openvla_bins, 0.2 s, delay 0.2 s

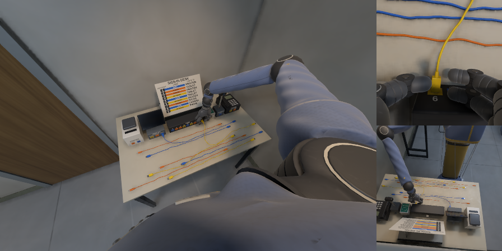R 135 -33 1156, -4 61 79, -91 30 -28, 23, tips 0 -23 159, 15 22 160, -15 24 161. Base. Camera 938, 0 -61 -79

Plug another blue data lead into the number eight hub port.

131 128 119 128 128 128 38 128 128 128 128 128 128 128 128 128 128 128 128
